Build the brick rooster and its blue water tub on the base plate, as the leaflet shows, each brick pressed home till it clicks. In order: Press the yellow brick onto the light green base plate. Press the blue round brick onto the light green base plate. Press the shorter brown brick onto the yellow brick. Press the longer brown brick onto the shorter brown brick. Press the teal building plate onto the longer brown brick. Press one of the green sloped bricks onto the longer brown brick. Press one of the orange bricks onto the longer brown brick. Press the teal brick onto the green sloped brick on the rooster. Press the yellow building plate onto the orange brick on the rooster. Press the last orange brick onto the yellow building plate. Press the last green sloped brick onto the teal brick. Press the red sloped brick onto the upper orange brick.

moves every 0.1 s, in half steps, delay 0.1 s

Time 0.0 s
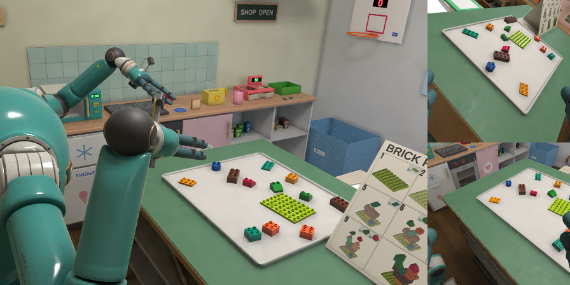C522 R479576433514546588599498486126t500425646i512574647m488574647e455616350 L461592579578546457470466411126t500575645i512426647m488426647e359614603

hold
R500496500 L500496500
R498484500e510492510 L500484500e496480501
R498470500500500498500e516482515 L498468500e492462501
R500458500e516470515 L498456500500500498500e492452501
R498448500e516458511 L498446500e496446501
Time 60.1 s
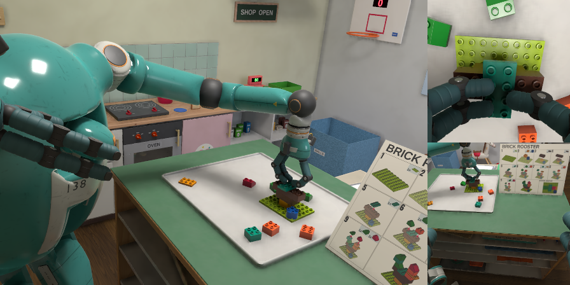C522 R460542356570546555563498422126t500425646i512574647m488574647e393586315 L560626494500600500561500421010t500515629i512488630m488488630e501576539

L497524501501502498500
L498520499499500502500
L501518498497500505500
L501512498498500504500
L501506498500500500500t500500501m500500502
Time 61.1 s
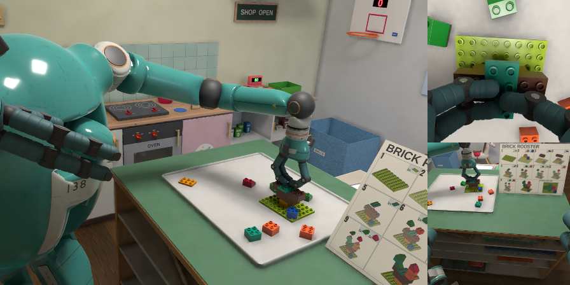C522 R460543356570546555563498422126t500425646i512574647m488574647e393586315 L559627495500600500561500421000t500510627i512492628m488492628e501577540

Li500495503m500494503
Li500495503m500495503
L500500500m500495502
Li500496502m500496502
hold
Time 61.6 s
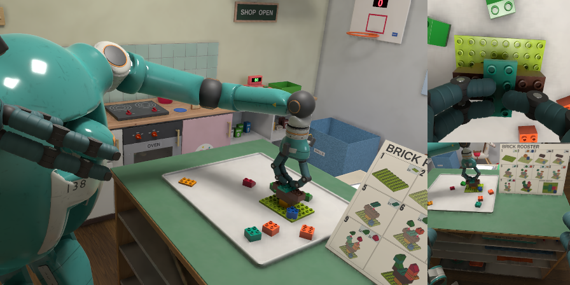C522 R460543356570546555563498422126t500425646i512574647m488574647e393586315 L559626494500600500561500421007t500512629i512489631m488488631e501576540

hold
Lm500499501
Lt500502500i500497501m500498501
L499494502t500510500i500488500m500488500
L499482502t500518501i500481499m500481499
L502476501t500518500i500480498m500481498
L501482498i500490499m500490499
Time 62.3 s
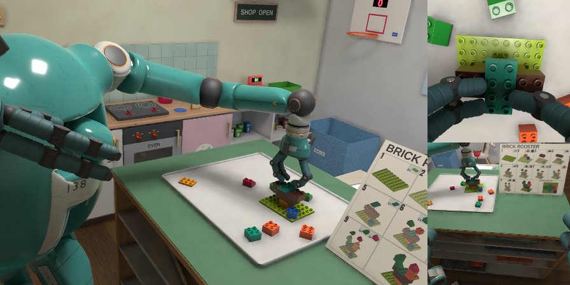C522 R460543356570546555563498422126t500425646i512574647m488574647e393586315 L559625494500600500561500421026t500521630i512478632m488478631e501576540

R500500500 L500490500
Li500501500
Lm500501500
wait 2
Lt500502503i500497503m500497503
Lt500508510i500487512m500486512
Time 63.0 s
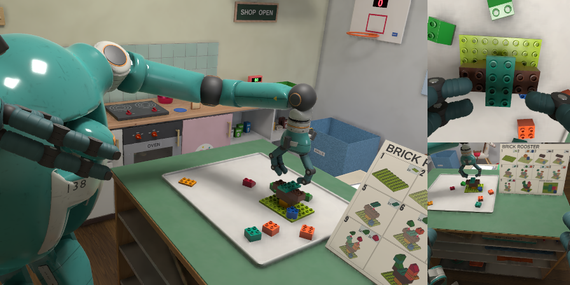C522 R460542356570546555563498422126t500425646i512574647m488574647e393586315 L559622494500600500561500421048t500533630i512468630m488468630e501574540

Lt500528516i500471516m500471516
Lt500535513i500465512m500464512
Lt500527506i500476505m500477505
Lt500516500i500490501m500490501
Lt500508499i500494500m500495500
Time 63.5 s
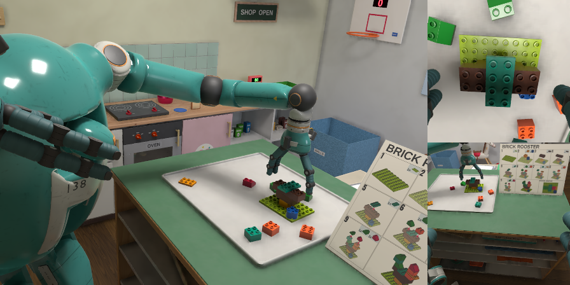C522 R460542356570546555563498422126t500425646i512574647m488574647e393586315 L559622494500600500561500421125t500572646i512430647m488430647e501574540

Lt500504499
Lt500499500i500501500m500501500
L505498503500498500500t500489500i500512500m500511500
L513492509500496500500t500488500
L519492515500494500500t500490499i500510499m500510499
L520496517502492501500t500493499i500510499m500510499
L520500517502490501500t500494500i500511500m500511500
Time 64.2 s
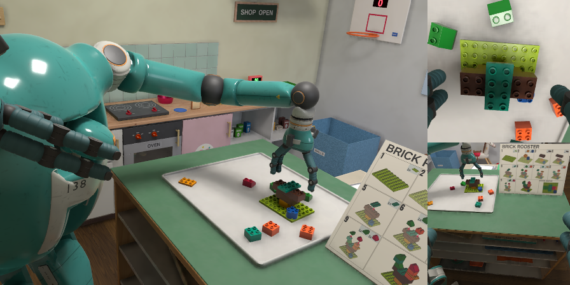C522 R460542356570546555563498422126t500425646i512574647m488574647e393586315 L562621496500600500563500422107t500563646i512439647m488438647e502573539

L521502515500490500500t500494500i500511500m500511500
L519504515500490500500t500494500i500512500m500512500
L519506516502490501500t500493500i500511500m500511500
L519510515502490501500t500492500i500505500m500505500
L519512515502490501500t500491500i500505500m500505500
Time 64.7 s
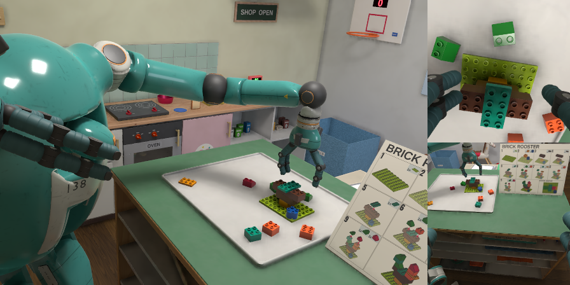C522 R460542356570546555563498422126t500425646i512574647m488574647e393586315 L567622501499600501570502429081t500554646i512456647m488455647e504572537

L518514514500490500500t500491500m500504500
L516514513500490500500t500500499i500501500m500501500
L516516513502490501500t500499500i500504500m500504500
L517518511502490501500t500496500i500501500m500501500
L515518510503490499500t500496500i500502500m500502500
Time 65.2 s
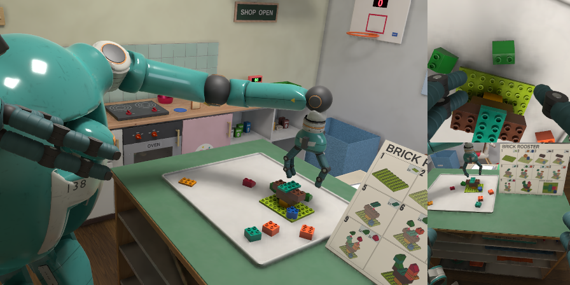C522 R460542356570546555563498422126t500425646i512574647m488574647e393586315 L572625505498600501576503436069t500546645i512460647m488460647e505572534

L512518511501490498500t500499500i500500499m500500499
L511522510500492500500t500499500i500501500m500501500
L510524507t500498500i500499500m500499500
L509522505500498500500
L504518505
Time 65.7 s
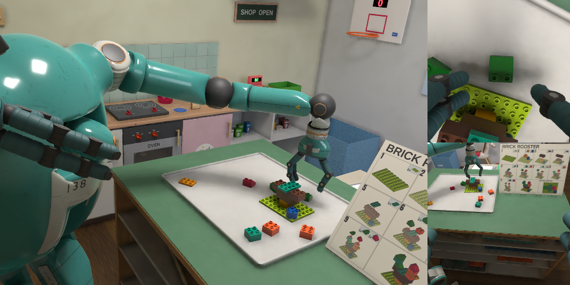C522 R460542356570546555563498422126t500425646i512574647m488574647e393586315 L575631507497600502581503441063t500542646i512461647m488461647e506573530

L504512502
L502506501
hold
hold
L499510502t500495500i500505500m500505500
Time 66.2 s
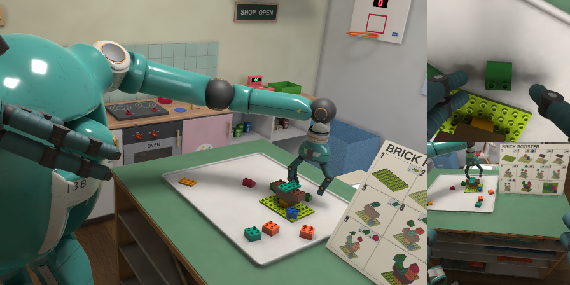C522 R460542356570546555563498422126t500425646i512574647m488574647e393586315 L576634507497600502581503442063t500541645i512461647m488461647e506574529

L499522502
L497528501t500495500i500505500m500505500
L499524502t500495500i500505500m500505500
L500518500t500495500i500505500m500505500
L501510498t500495500i500505500m500505500
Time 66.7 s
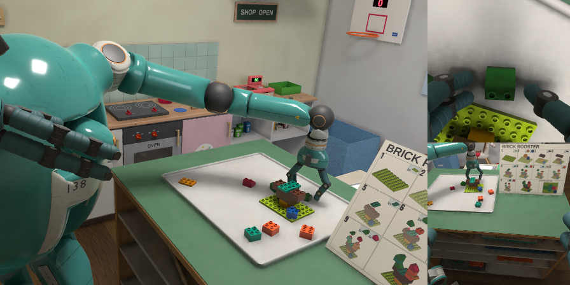C522 R460542356570546555563498422126t500425646i512574647m488574647e393586315 L576639508497600502581503442050t500534646i512467647m488467647e506576528

Lt500495500i500505500m500505500
Lt500495500i500505500m500505500
Lt500495500i500505500m500505500
Lt500495500i500505500m500505500
Lt500495500i500505500m500505500
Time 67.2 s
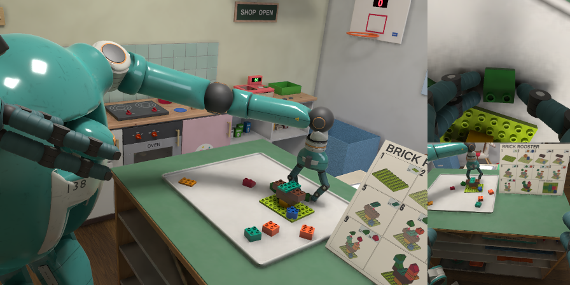C522 R460542356570546555563498422126t500425646i512574647m488574647e393586315 L576640508497600502581503442035t500527646i512474647m488474647e506577528

Lt500495500i500505500m500505500
Lt500495500i500505500m500505500
Lt500495499i500504499m500504499
L500498500t500484494i500512496m500512496
L498486499500504500500t500474488i500520492m500520492
L496472500500508500500t500471485i500522491m500522491
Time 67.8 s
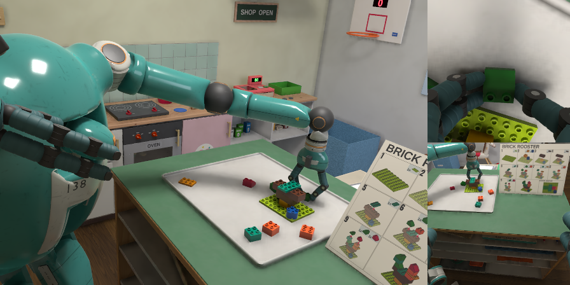C522 R460542356570546555563498422126t500425646i512574647m488574647e393586315 L576640508497600502581503442026t500522645i512478647m488478647e506576528

L496468500500522500500t500471486i500523491m500523491
L494470499500536500500
L491470495500548500500
L488468496500558500500
L486468497500562500500
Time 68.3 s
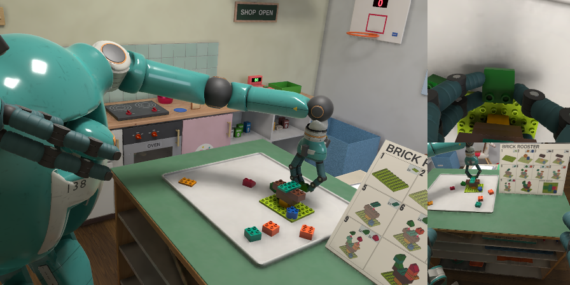C522 R460542356570546555563498422126t500425646i512574647m488574647e393586315 L574631507499600503560503420025t500521645i512479646m488479646e505573532

L486468497500562500500e493492521
L486468497497562501500e494492517
L486468497497562501500
L485466494498562499500
L479474493500564500500
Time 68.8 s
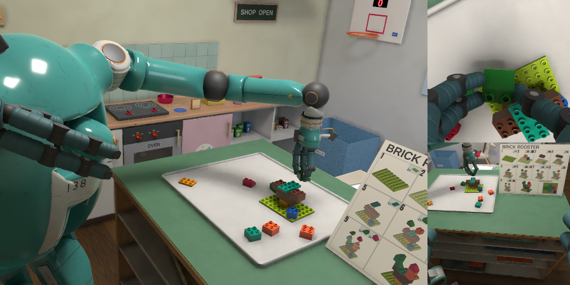C522 R460542356570546555563498422126t500425646i512574647m488574647e393586315 L570622506500600502505502400025t500521645i512479646m488479646e504570538

L474478493500564500500
L470484493499562502500
L468492492499562502500
L467496490499562502500
L469500491499556502500
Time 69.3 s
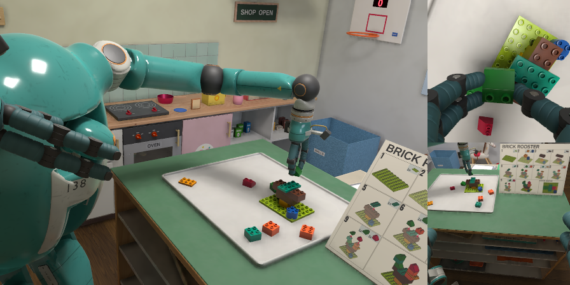C522 R460542356570546555563498422126t500425646i512574647m488574647e392586315 L563618504501600501448501414025t500521645i512479646m488479646e501567544

L472502492499548502500
L472508492500538500500
L472514492500528500500
L480516494499514502500
L490516497
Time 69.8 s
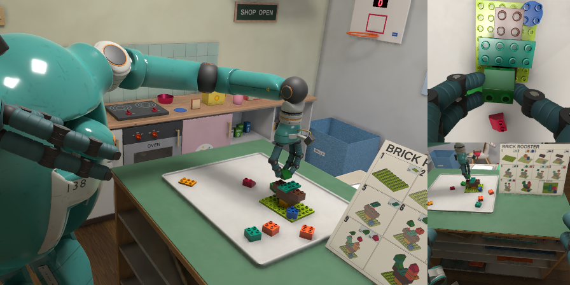C522 R460542356570546555563498422126t500425646i512574647m488574647e393586315 L555620502501600501421501439025t500521645i512479646m488479646e498567549

L496512500
hold
hold
hold
L498502499504500497500
L496504498505500494500
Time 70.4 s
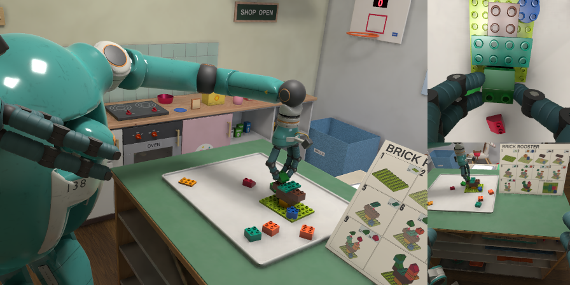C522 R460542356570546555563498422126t500425646i512574647m488574647e393586315 L554621502500600500421500439025t500521645i512479646m488479646e497568550

L498504499505500496500
L500504500
L500504500
L500504500
L500504500
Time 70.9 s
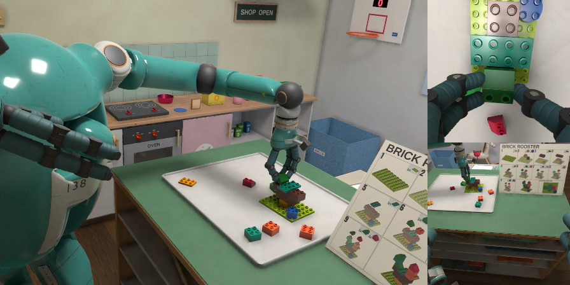C522 R460542356570546555563498422126t500425646i512574647m488574647e392586315 L554623502503600503421504439025t500521645i512479646m488479646e497568550

L501506498
hold
L501504498
hold
L500504500
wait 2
L501510498502500501500
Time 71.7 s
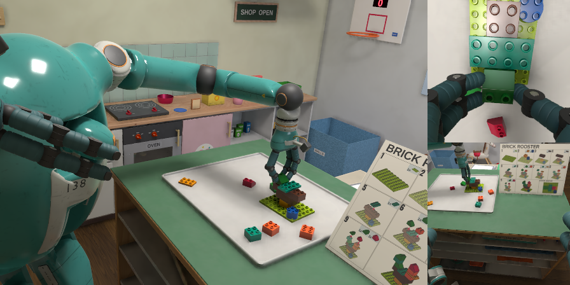C522 R460542356570546555563498422126t500425646i512574647m488574647e392586315 L554623501503600503421504439025t500521645i512479646m488479646e497568549

L501516498
L502520496501500503500
L502520496500500504500
L500518496503500499500
L498518495505500496500
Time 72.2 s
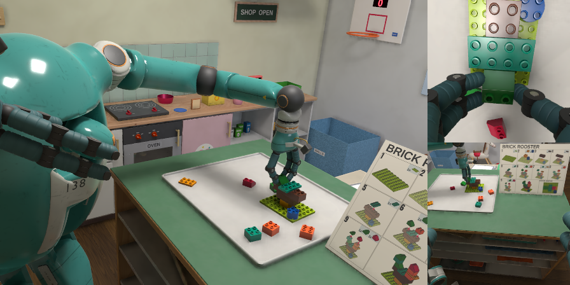C522 R460542356570546555563498422126t500425646i512574647m488574647e392586315 L554624501502600504421504439025t500521645i512479646m488479646e498569548

L499512497
L500508500499500502500
L499504502498500504500
L499500502498500504500
hold
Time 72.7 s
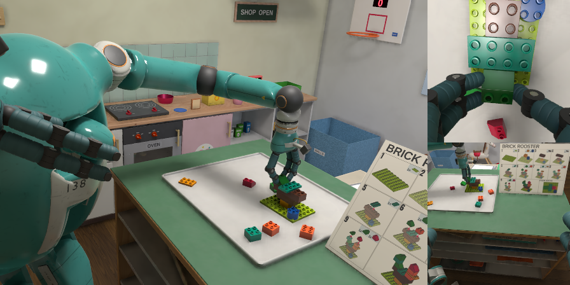C522 R460543356570546555563498422126t500425646i512574647m488574647e392586315 L554624501503600505421506439025t500520644i512478646m488478646e497569549

hold
L498500499t500479491i500518494m500518494
L498498499t500493498i500506499m500506499
L500498500t500501500i500499500m500499500
L500494500t500502500i500498500m500498500
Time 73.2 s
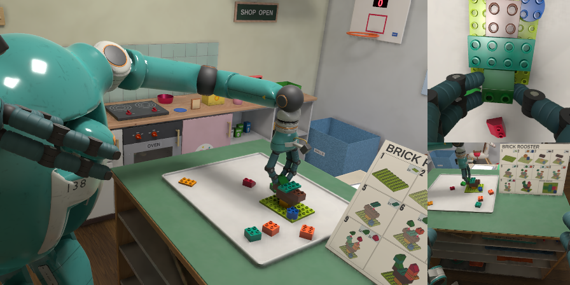C522 R460542356570546555563498422126t500425646i512574647m488574647e393586315 L554624501502600505421505439027t500522645i512478647m488478647e497569549

L500484500t500502500i500497500m500497500
L499470497498502499500t500503500i500496500m500496500
L495462484500510500500t500512500i500489500m500489500
L490464468500522500500t500515501i500486500m500486500
L487480455500538500500i500489500e512504481
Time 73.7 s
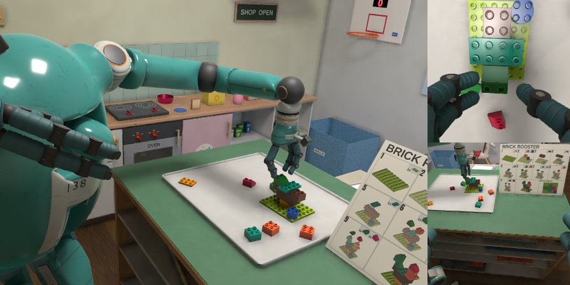C522 R460542356570546555563498422126t500425646i512574647m488574647e393586315 L553617499503600504418505444043t500530645i512470647m488470647e498566549

L485496450500550500500t500507500
L485508447500556500500
L486514448500556500500
L484522449499558502500
L485522452497556501500
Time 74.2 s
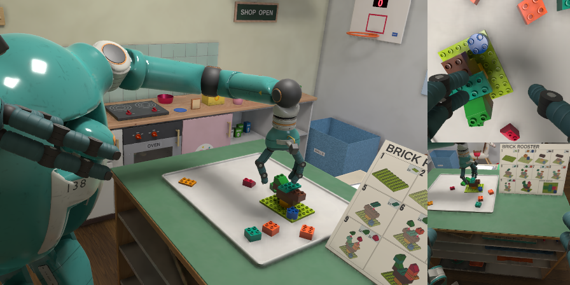C522 R460542356570546555563498422126t500425646i512574647m488574647e393586315 L549618485504600502401505488061t500540645i512461647m488461647e501568543

L485526452498556499500
L486528452500556500500
L486530452500558500500
L488528453499556502500
L490526459499550502500
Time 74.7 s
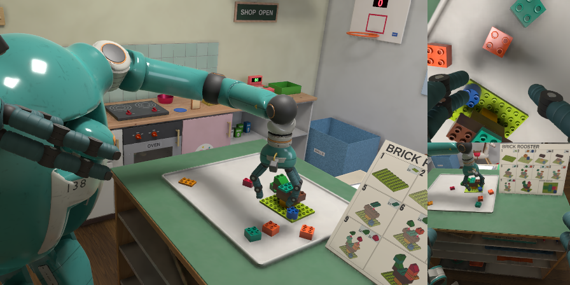C522 R460542356570546555563498422126t500425646i512574647m488574647e392586315 L546625472504600499409504541061t500540645i512461647m488461647e504571537

L491526466500544500500
L492524471498536499500
L494520477500528500500
L495516484500518500500
L496514487500510500500
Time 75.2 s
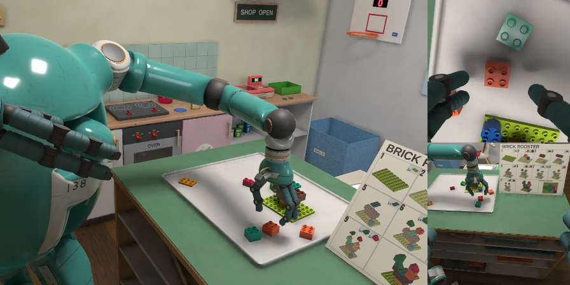C522 R460542356570546555563498422126t500425646i512574647m488574647e393586315 L543631463503600498428504570061t500540645i512461647m488461647e505574531

L498510495
hold
hold
hold
L500510500499502502500t500495500i500505500m500505500
L501522503
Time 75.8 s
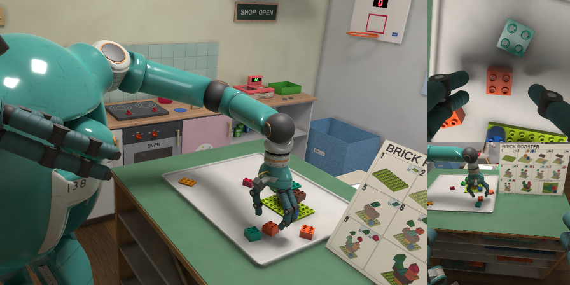C522 R460542356570546555563498422126t500425646i512574647m488574647e393586315 L543633462503600498430504572061t500540645i512461647m488461647e506575529

L499528502t500495500i500505500m500505500
L500524500t500495500i500505500m500505500
L501518498t500495500i500505500m500505500
L500512500t500495500i500505500m500506500
Lt500495500i500506500m500506500
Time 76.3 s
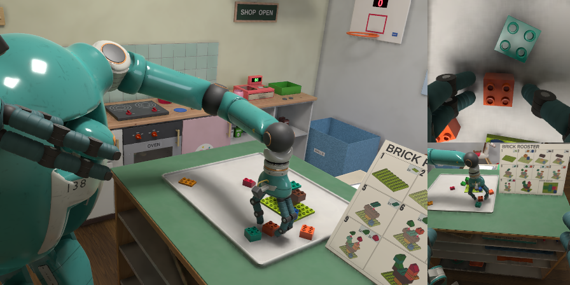C522 R460542356570546555563498422126t500425646i512574647m488574647e393586315 L543639462502600497431504572046t500532646i512469647m488468647e505578529

Lt500495500i500506500m500506500
Lt500495500i500506500m500506500
Lt500495500i500506500m500506500
Lt500495500i500506500m500506500
Lt500495500i500506500m500506500
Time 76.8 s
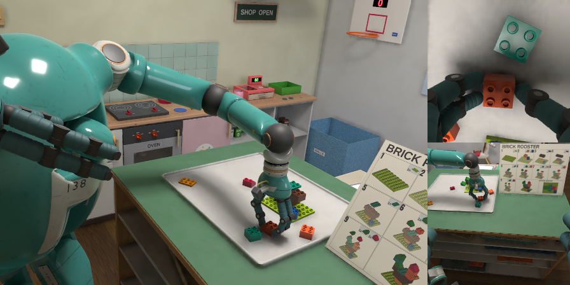C522 R460542356570546555563498422126t500425646i512574647m488574647e393586315 L543639463502600497431504572030t500525646i512477647m488477647e505578529

Lt500499499i500501499m500502499
Lt500488496i500509497m500509497
L502498501t500477490i500517493m500517493
L503486504500498500500t500470486i500523491m500523491
L506474505500494500500
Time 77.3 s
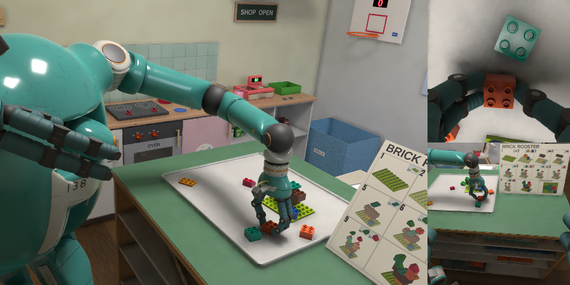C522 R460542356570546555563498422126t500425646i512574647m488574647e393586315 L543639463502600497431504572026t500522645i512479646m488479646e505578529

L511468510500482500500m500523491
L513470514500468500500i500523491e501494507
L519470521500456500500e500496509
L523470525500448500500
L526468527500444500500
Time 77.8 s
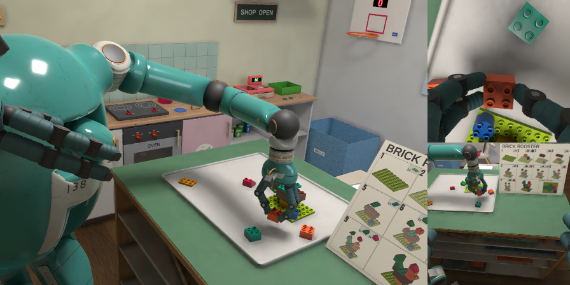C522 R460543356570546555563498422126t500425646i512574647m488574647e393586315 L547631467503600498414504551025t500522645i512479646m488479646e505576531

L525470526500444500500
L524472528500444500500
L526472529500442500500
L526472527500444500500
L526472527500444500500
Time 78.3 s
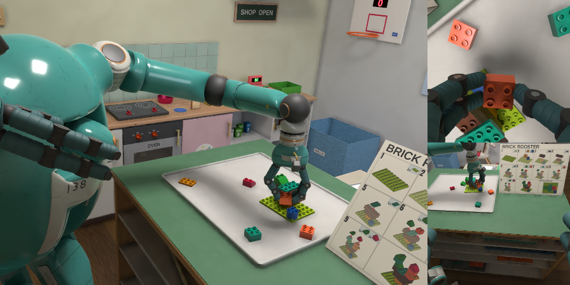C522 R460542356570546555563498422126t500425646i512574647m488574647e393586315 L554623474504600500400504499025t500522645i512479646m488479646e506572533

L527474530501444498500
L529480531501446498500
L527488530500450500500
L526496529500456500500
L525506526501466498500
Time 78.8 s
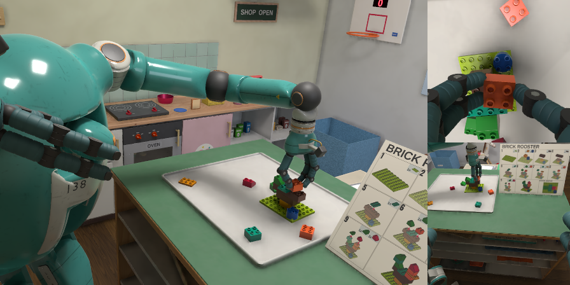C522 R460542356570546555563498422126t500425646i512574647m488574647e393586315 L561617482503600502413504452025t500522645i512479646m488479646e506569533

L524514524501478498500
L514518516500490500500
L507516508
hold
hold
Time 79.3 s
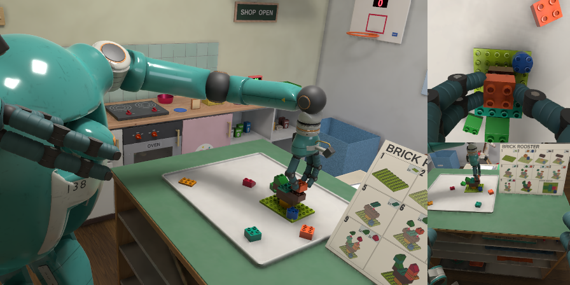C522 R460542356570546555563498422126t500425646i512574647m488574647e393586315 L565621487504600503420504440025t500522645i512479646m488479646e506569533

hold
L500506500501498498500
L500510500
L498510499
L498506499502500501500
L499504502
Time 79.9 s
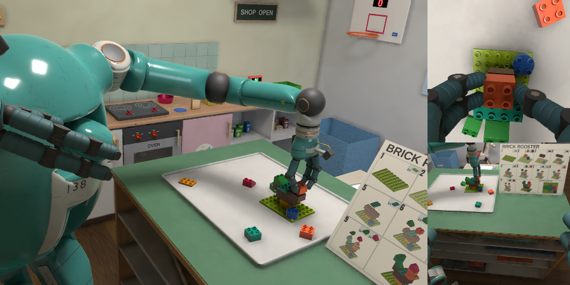C522 R460542356570546555563498422126t500425646i512574647m488574647e393586315 L565622487504600503421505439025t500522645i512479646m488479646e506570533

L499504502
L499506502
L499506502
hold
L499506502
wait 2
L496512503
L495518504502500501500
L495520506
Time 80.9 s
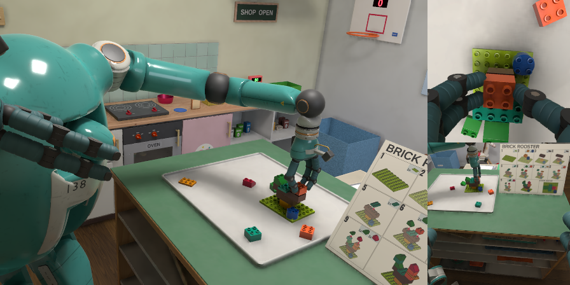C522 R460543356570546555563498422126t500425646i512574647m488574647e393586315 L565623487504600503421506439025t500521644i512479646m488479646e506570533

L494522508501500503500
L495520506503500499500e495514502
L493518505506500496500
L495514504t500474488m500524490
L498510504500500504500
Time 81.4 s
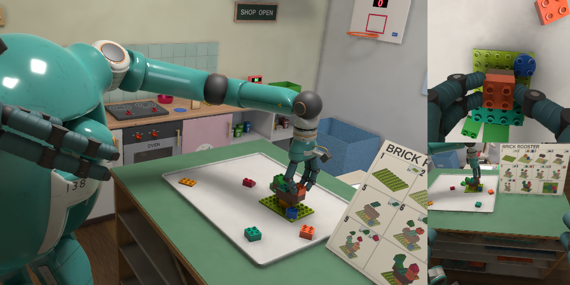C522 R460543355570546555563498422126t500425646i512574647m488574647e392586315 L565624487507600505421509440025t500521644i512479646m488479646e505571534

L501506503
L501502503498500504500
hold
hold
hold
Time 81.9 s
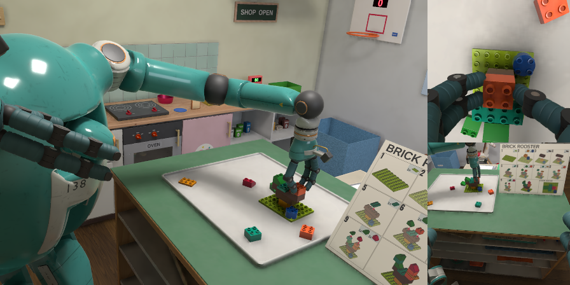C522 R460543356570546555563498422126t500425646i512574647m488574647e393586315 L565624488504600504421506440025t500521644i512479646m488479646e505571533

hold
L500502500t500486495i500512496m500513496
L500500500t500499500i500501500m500501500
Lt500501500i500499500m500499500
L500496500t500502500i500497500m500497500
L498484499t500503500i500497500m500497500
L496470495t500508500i500491500m500491500
L481464484496502495500t500516501i500485500m500485500
L461468466487508491500t500513501
